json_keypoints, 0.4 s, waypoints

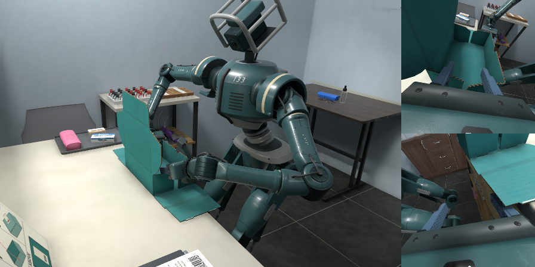R 308 -239 762, 9 91 -40, 100 -9 3, 99. L 415 108 878, 2 -91 -40, -100 -2 -1, 62. Base. Camera 848 943 1374, -50 -78 -37, -85 53 3
{"right": {"points": [296.2, -348.5, 810.0, 248.1, -233.8, 760.2, 366.9, -244.7, 763.3]}, "left": {"points": [411.7, 217.8, 926.7, 373.5, 107.2, 877.7, 455.8, 109.0, 878.6]}, "base": [0.0, 0.0, 0.000]}

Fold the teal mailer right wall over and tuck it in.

{"right": {"points": [297.6, -348.5, 825.4, 248.0, -234.3, 775.7, 367.0, -244.1, 777.8]}, "left": {"points": [412.1, 216.9, 913.7, 371.3, 107.2, 863.4, 456.8, 109.3, 862.2]}, "base": [-0.1, -0.1, 0.000]}
